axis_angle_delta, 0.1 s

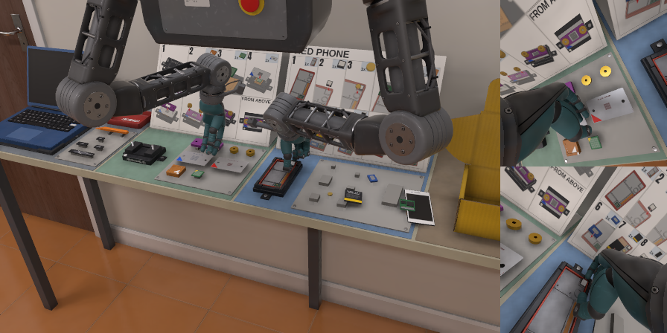R 191 -26 15, -9 0 -100, 100 -3 -9, 18, tips 17 24 106, 17 70 107, 6 44 74, -10 40 66. L 154 193 54, -64 0 -77, -75 -24 62, 15, tips 15 -32 124, 21 -62 126, 4 -62 125, -12 -63 122. Camera -881 -403 743, 77 36 -54, 38 -92 -7

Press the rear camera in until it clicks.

right position: -0.2 0.1 -0.1; rotation: -0.30 0.92 0.24 0.2; thumb: 0.0 0.0 0.0; index: 0.0 0.0 0.1; middle: 0.0 0.0 0.1; ring: 0.0 0.0 0.0
left position: 0.0 0.0 0.0; thumb: 0.0 0.1 0.0; index: 0.0 0.0 -0.1; middle: 0.0 0.0 0.0; ring: 0.0 0.0 0.0
